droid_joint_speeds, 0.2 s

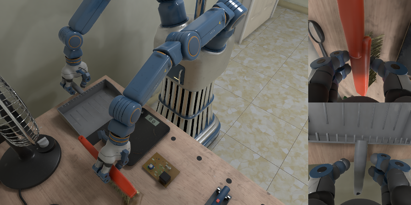R joints -22 63 -34 70 16 43 -9, 641 -130 938, 21 3 -98, 98 5 21, 36, tips 0 -30 116, 15 29 117, -15 29 117. L joints 0 81 -42 24 22 47 -9, 771 280 935, 48 11 -87, -87 -3 -48, 30, tips 0 26 115, 16 -26 117, -15 -28 117. Torso joints 216. Camera 888 606 1617, -46 -48 -75, -71 70 -1

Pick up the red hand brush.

[0.02, 0.04, 0.01, -0.02, 0.01, -0.03, 0.00, 0.77, 0.000, 0.019, 0.000, 0.000, -0.018, 0.000, 0.000, -0.018, 0.000, 0.00, 0.00, 0.00, 0.00, 0.00, 0.00, 0.00, 0.87, 0.000, 0.000, 0.000, 0.000, 0.000, 0.000, 0.000, 0.000, 0.000, 0.000]
